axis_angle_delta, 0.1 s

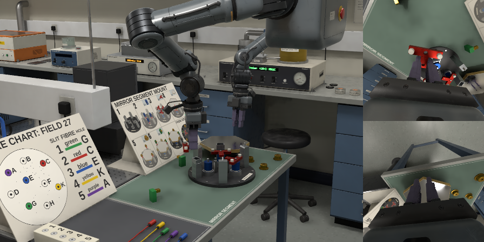R 382 -326 94, 0 17 -98, -100 1 0, 18. L 326 157 153, 0 0 -100, 56 -83 0, 17. Base. Camera -481 1535 695, 51 -82 -27, -85 -52 -2

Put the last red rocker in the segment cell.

right position: 0.0 0.0 0.0
left position: -1.1 -5.2 0.1; rotation: 0.00 0.00 1.00 11.5; gripper: 0.0
base: 0.0 0.0 0.0
